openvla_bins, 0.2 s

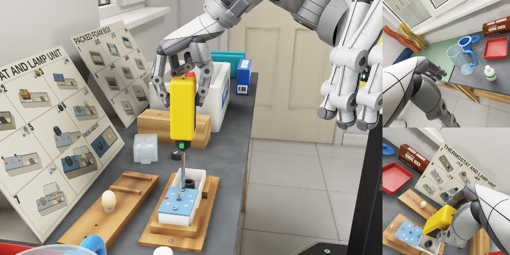R -15 -52 682, 1 93 38, -97 -8 21, 36, tips 14 23 134, 26 74 135, 8 76 135, -11 47 60. L 169 -30 348, 0 93 38, 82 -21 52, 104, tips 9 10 133, 25 -112 135, 6 -113 135, -11 -113 131. Base. Camera 443, 0 -93 -38

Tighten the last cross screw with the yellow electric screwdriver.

128 128 128 128 128 128 52 128 128 128 128 128 128 128 128 128 128 128 128 128 128 128 128 128 128 255 128 128 128 128 128 128 128 128 128 128 128 128 128 128 128
